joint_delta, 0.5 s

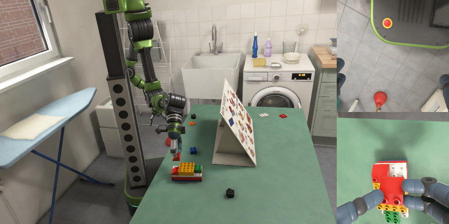R joints 74 10 103 -26 -64 -150, 169 -757 973, -6 -25 -97, 22 94 -25, 22, tips 0 -20 129, 12 19 130, -12 19 130. L joints 0 -29 79 0 -87 0, 103 219 614, 4 0 -100, -100 0 -4, 126, tips 0 75 145, 12 -74 147, -12 -74 147. Torso joints 695. Base. Camera 131 -1641 1627, 3 90 -44, 99 -9 -11

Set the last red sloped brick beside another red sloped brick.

R509478456489569529485t500506497i500496498m500495498 L499500500500500501500i500500500m500500500 B500500500
